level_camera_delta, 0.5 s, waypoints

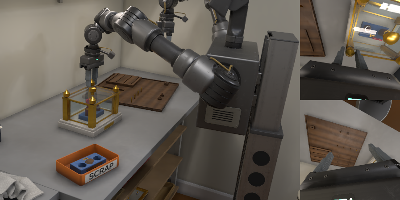R 95 341 1654, 0 100 0, 22 0 -97, 110. L -211 480 1446, 0 100 0, -45 0 -89, 33. Base. Camera 1423, 3 35 94, 100 -8 0

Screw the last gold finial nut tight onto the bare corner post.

R500500500 L500501499500480500501 B500500500
